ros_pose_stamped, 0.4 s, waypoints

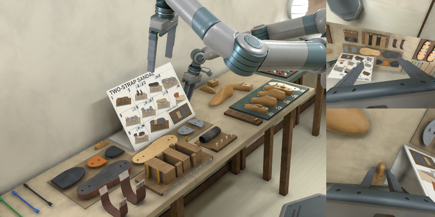R 814 -91 12, 24 25 -94, 9 96 27, 43. L 624 502 489, 20 0 -98, 0 100 0, 128. Base. Camera -21 1701 1001, 42 -78 -46, -89 -44 -8
right_pose: {position: {x: 0.8136, y: -0.0906, z: 0.0124}, orientation: {x: 0.060, y: 0.983, z: 0.133, w: 0.112}}
right_gripper: {position: 0.0429}
left_pose: {position: {x: 0.6238, y: 0.5015, z: 0.4889}, orientation: {x: 0.000, y: 0.995, z: -0.002, w: 0.101}}
left_gripper: {position: 0.1280}
base: {forward: 0.0000, left: 0.0000, turn_left: 0.000}

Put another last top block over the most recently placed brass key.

right_pose: {position: {x: 0.8136, y: -0.0905, z: 0.0114}, orientation: {x: 0.057, y: 0.983, z: 0.132, w: 0.114}}
left_pose: {position: {x: 0.6235, y: 0.5011, z: 0.4893}, orientation: {x: 0.000, y: 0.995, z: 0.001, w: 0.098}}
